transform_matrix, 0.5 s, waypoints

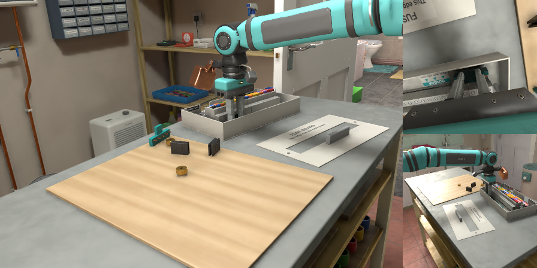R 858 42 45, 0 -1 -100, 12 99 -1, 26. Base. Camera 235 829 377, 65 -67 -35, -73 -68 -6
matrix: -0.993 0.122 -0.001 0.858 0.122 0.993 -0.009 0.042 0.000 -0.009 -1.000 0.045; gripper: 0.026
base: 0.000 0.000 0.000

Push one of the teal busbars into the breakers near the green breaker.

matrix: -0.993 0.122 -0.001 0.874 0.122 0.993 -0.009 0.040 0.000 -0.009 -1.000 0.043; gripper: 0.000
